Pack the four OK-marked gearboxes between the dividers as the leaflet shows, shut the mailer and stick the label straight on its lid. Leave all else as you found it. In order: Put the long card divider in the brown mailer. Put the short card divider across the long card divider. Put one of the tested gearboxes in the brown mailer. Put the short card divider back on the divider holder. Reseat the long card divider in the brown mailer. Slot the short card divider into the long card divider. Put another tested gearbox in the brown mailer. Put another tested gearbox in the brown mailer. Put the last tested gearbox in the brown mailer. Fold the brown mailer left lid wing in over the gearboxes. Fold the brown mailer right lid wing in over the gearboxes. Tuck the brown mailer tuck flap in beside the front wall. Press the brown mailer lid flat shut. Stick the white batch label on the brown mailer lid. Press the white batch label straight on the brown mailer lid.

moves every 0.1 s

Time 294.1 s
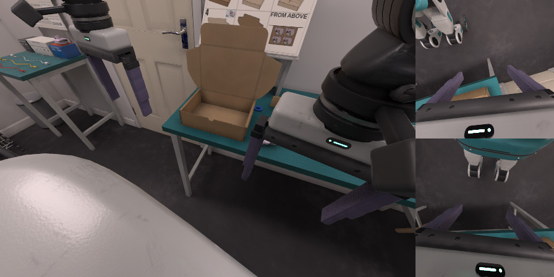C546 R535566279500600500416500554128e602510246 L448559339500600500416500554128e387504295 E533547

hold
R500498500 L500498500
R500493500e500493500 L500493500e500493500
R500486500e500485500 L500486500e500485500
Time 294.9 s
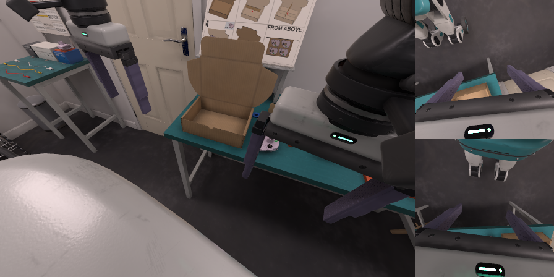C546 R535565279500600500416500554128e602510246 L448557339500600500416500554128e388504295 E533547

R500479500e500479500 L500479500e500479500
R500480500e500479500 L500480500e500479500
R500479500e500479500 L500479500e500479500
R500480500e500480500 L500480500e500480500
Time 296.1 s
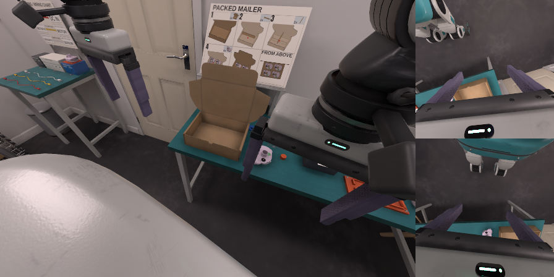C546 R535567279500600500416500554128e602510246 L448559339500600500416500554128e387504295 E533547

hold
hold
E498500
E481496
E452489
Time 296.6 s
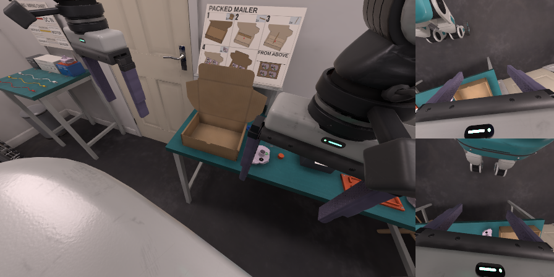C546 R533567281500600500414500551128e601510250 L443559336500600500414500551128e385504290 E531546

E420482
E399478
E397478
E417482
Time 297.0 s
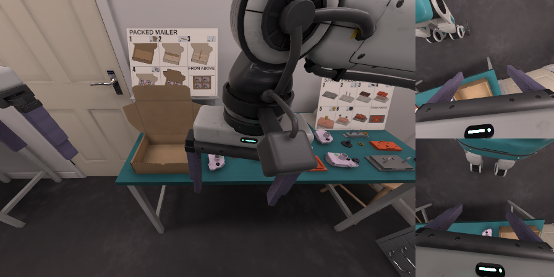C541 R511568288500600500401500512128e585512287 L406561303500600500401500512128e371505238 E507541

hold
hold
hold
hold
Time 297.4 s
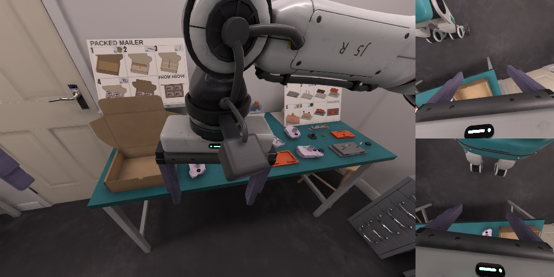C539 R504569288500600500400500500128e578513296 L398561291500600500400500500128e371506222 E500539

hold
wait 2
L502509497500503500485
L503518493500509500460
L504525490500519500460
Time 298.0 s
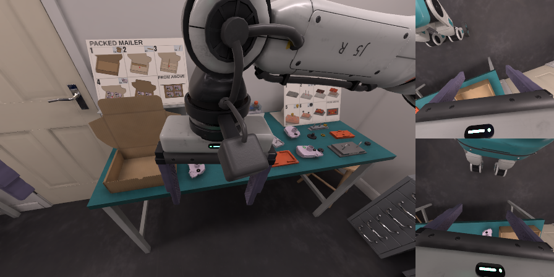C539 R504569288500600500400500500128e578513296 L399567289500600500400500510109e369510221 E500539

L505528489500528500460
L505529489500532500460
L505529489499531500460
L504525490499521501466
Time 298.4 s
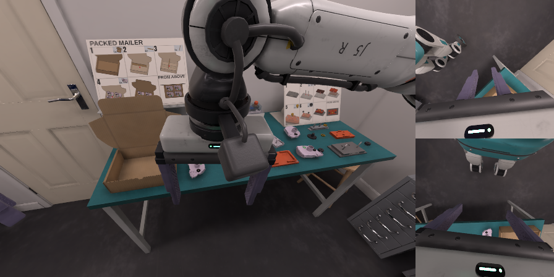C539 R504569288500600500400500500128e578513296 L401579284500600500415500552030e366520219 E500539

L503519491500511501500
L502510495500505500500
hold
hold
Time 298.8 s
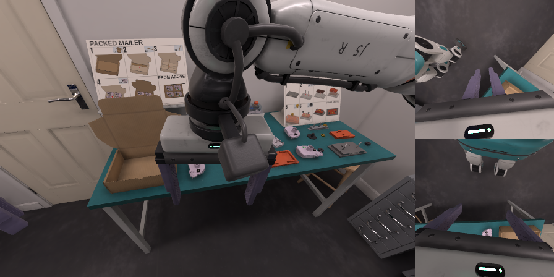C539 R504569288500600500400500500128e578513296 L402583283500600500419500558025e367519216 E500539

L500500500
B501500499
B508500492
B520500478
B534499462
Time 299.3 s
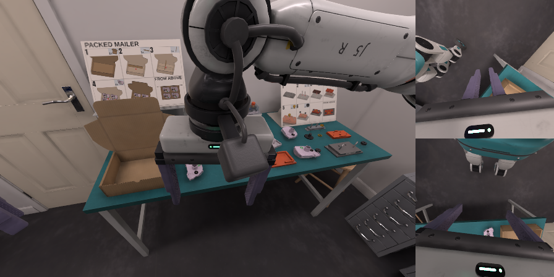C539 R504569289500600501400500500128e578513297 L402583283500600500418500558025e367519217 E500539

L501501503 B546498448
B554497439
R501500501 L501500502 B559496435
B559496434
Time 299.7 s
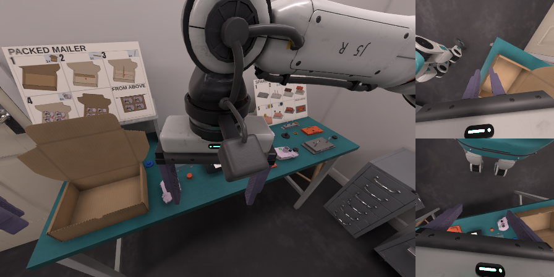C539 R504569288500600500400500500128e578513296 L402583283500600500418500558025e367519217 E500539

B556497437
B548498445
B538498457
L500499498 B526499471
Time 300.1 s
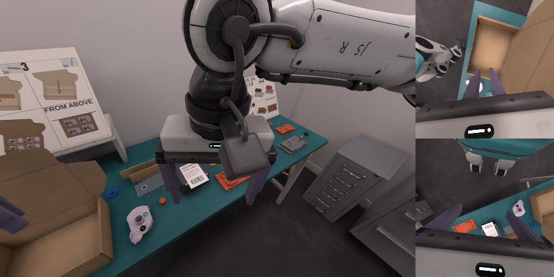C539 R504569288500600500400500500128e578513295 L402583283500600499418500558025e367519217 E500540

B512499486
L499500497 B502500500
B498500511
B499500519
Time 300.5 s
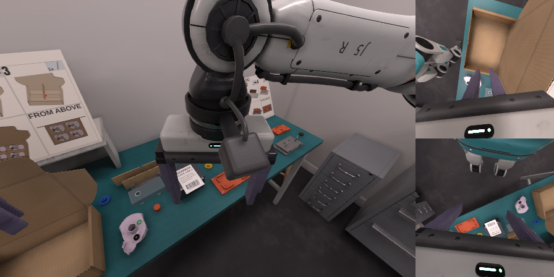C539 R504569288500600500400500500128e578513296 L402583282500600500418500558025e367519217 E500539

B500500526
B501500534
R499500500 L499500499 B501500542
B500500549
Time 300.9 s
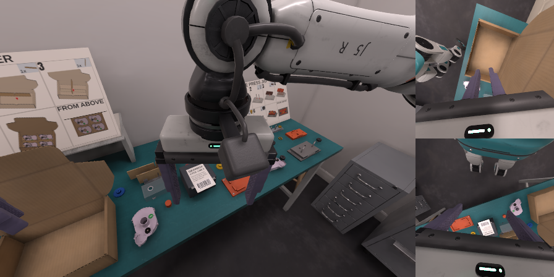C539 R504569288500600500400500500128e578513296 L402583282500600500418500558025e367519216 E500539

B500500555
L500499499500499500500 B500500561
B500500566
R499500500 L499500500 B500500570
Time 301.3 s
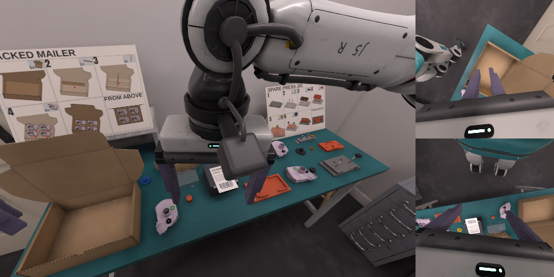C539 R504569288500600500400500500128e578513296 L402583282500600500418500557025e367518216 E500539

B500500574
B500500578
B500500580
L500500499 B500500581
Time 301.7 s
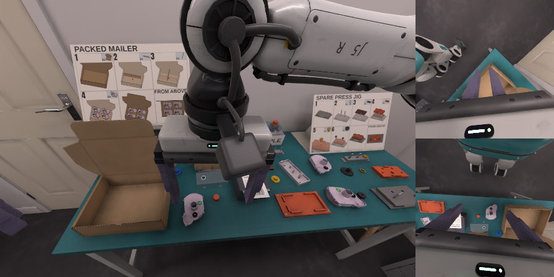C539 R504569289500600500400500500128e578513296 L402583282500600500418500557025e367518216 E500539

B500500582
B500500582
B500500581
B500500579
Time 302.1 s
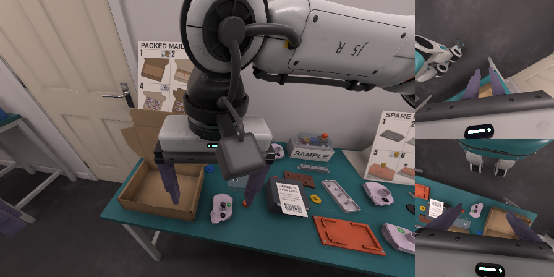C539 R504569289500600500400500500128e578513296 L402583282500600500418500557025e367518215 E500539

B500500576
B500500572
B500500568
B500500563
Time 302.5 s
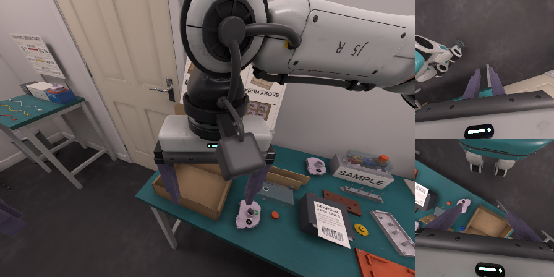C539 R504569289500600500400500500128e578513296 L402583282500600500418500557025e367518215 E500539

B500500557
B500500551
R501500500 L501500501 B500500544
B500500537
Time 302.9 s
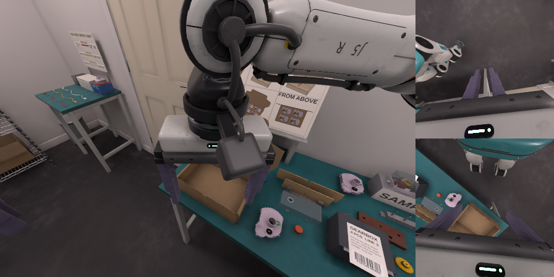C539 R504569289500600500400500500128e578513296 L402583282500600500418500557025e367518216 E500539

B500500529
B500500521
B500500513
R501500500 L500500501500501500500 B500500506
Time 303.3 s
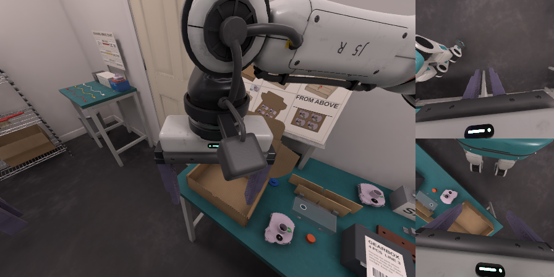C539 R504569289500600500400500500128e578513296 L402583282500600500418500557025e367518216 E500539

hold
hold
hold
hold
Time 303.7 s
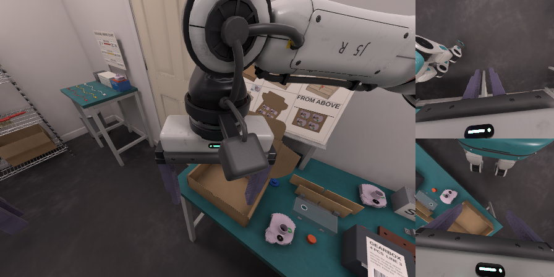C539 R504569288500600500400500500128e578513296 L402583283500600500418500558025e367519216 E500539

R508504503500501500500
R519508506499503500493
R532513510499506500500
R543518514498509500482
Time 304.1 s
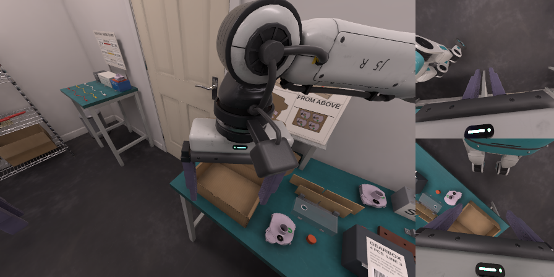C539 R514573292500600499400500507124e586516295 L402583283500600500418500558025e367519216 E500539

R550521516497515500500
R552522517496521500478
R552523517495527501500e549518472
R551522516495533502479e546515467
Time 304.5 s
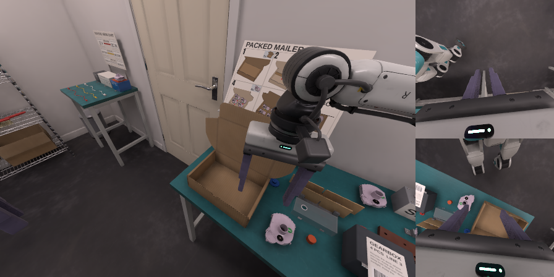C539 R537583299496600493409500541081e609525285 L402583283500600500418500558025e367518216 E500539

R547520515495536503500
R542518514494537504480
R538517514495538505500
R537516514496538505479
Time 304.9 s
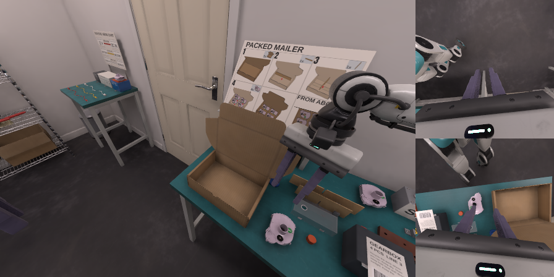C539 R555591306483598490446500584041e625532270 L402583283500600500418500558025e367518216 E500539

R536516514497538505500
R536516515498538506495
R538517516499538507500
R541517518500538507500
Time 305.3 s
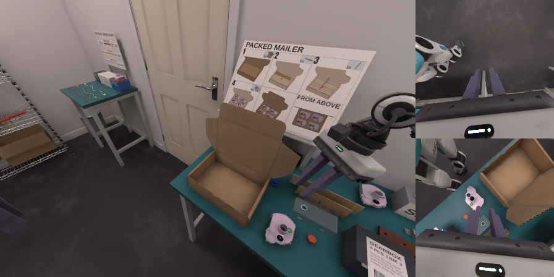C539 R572599312470595500501500600026e634537253 L402583283500600500418500558025e367518216 E500539

R546519520501537506500
R550521521502534506500
R552522521502529505500
R553522521502523503500
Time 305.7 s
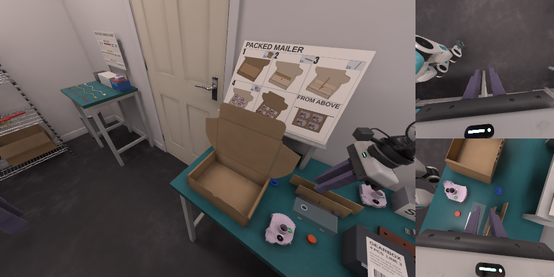C539 R594608322466593517548501588026e638540239 L402583283500600500418500558025e367519216 E500539

R551521519502516502500
R546519517502511501500
R535514513502507500500
R522509508501503500500
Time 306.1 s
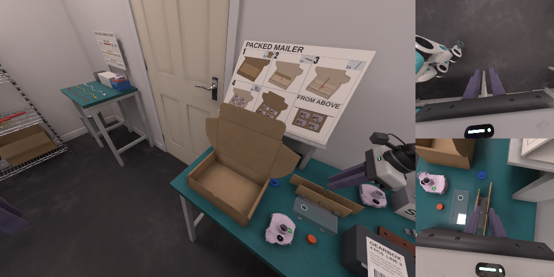C539 R611615328467591524560500580026e639541238 L402583283500600500418500558025e367518216 E500539

R510504504
hold
hold
hold
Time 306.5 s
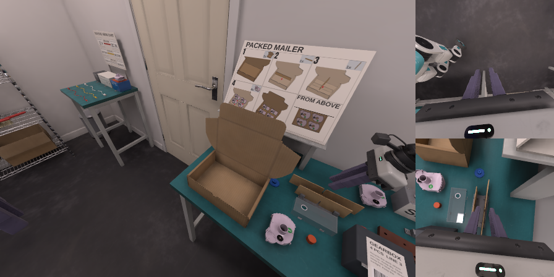C539 R613616329467591524560500580026e639541238 L402583283500600500418500558025e367519216 E500539

hold
R500509500
R501519501
R501527501
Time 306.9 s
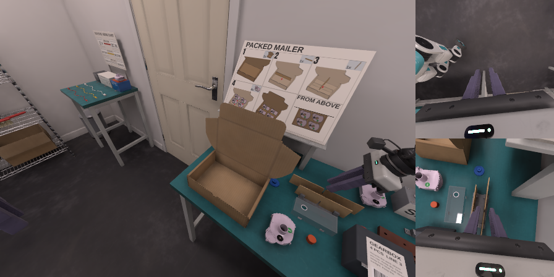C539 R613621329468591524560500580026e638542239 L402583283500600500418500558025e367519216 E500539

R500529501e499502507
R500525500e499501506
R500518501
R500510500
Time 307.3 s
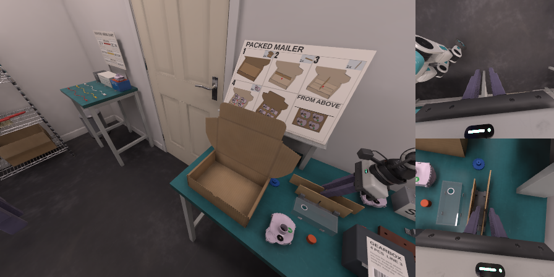C539 R613631329467591524560500580026e638543242 L402583283500600500418500558025e367519216 E500539

R501504499
hold
R500500500500500500474
hold
hold
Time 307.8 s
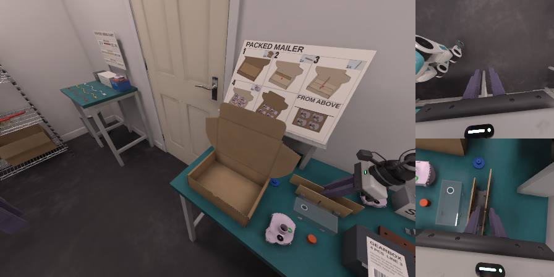C539 R613631329467591524560500580025e638543242 L402583283500600500418500558025e367519216 E500539

hold
hold
hold
hold
hold
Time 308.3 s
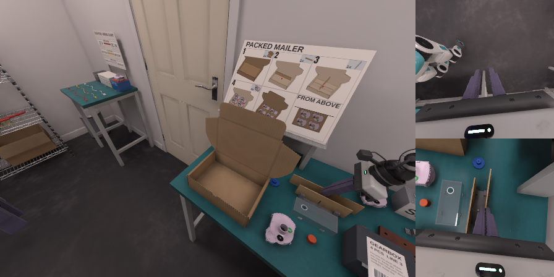C539 R613631329467591524560500580002e638543242 L402583283500600500418500558025e367519216 E500539

R500489500
R500475500
R500459499
R498449498500500500500
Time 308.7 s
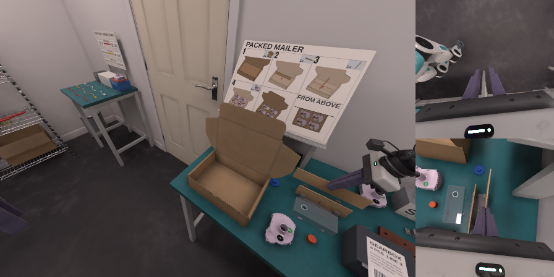C539 R613618329468591525561500580002e638541240 L402583283500600500418500558025e367519216 E500539

R494451493
R487460485
R479473473
R471485463
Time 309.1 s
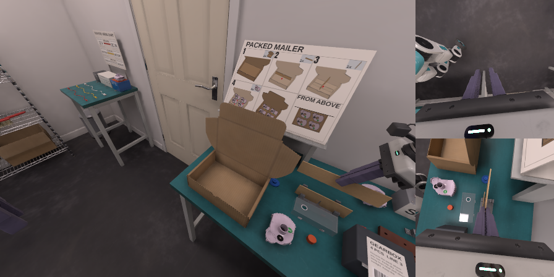C539 R606603320468591525561499579002e640539231 L402583283500600500418500558025e367519216 E500539

R464493458
R459499458
R451502468
R444504481
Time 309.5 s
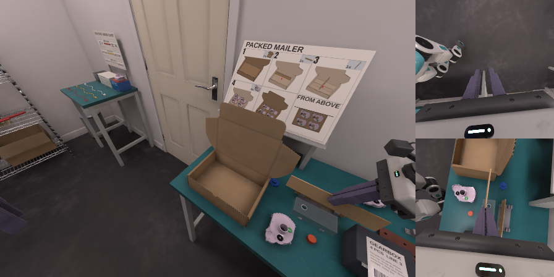C539 R587602305468591525561499579002e640538219 L402583283500600500418500558025e367519216 E500539

R442505498
R442505513
R444505524e494503563
R447505531e488501567
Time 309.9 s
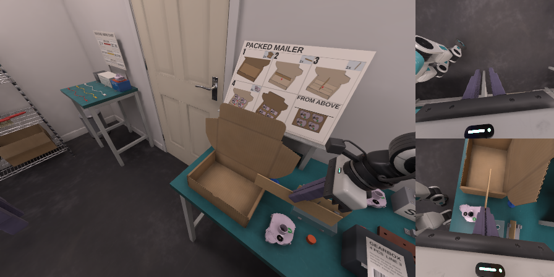C539 R562605311468592524560500580002e638540239 L402584283500600500418500558025e367519216 E500539

R450505535e481500566
R451506536
R452505537
R452505537
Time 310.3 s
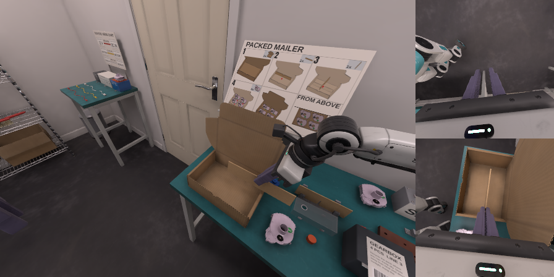C539 R541607326468592524560501580002e627540267 L402583283500600500418500558025e367519216 E500539

R453505536
R456505534
R466504526
R478502518
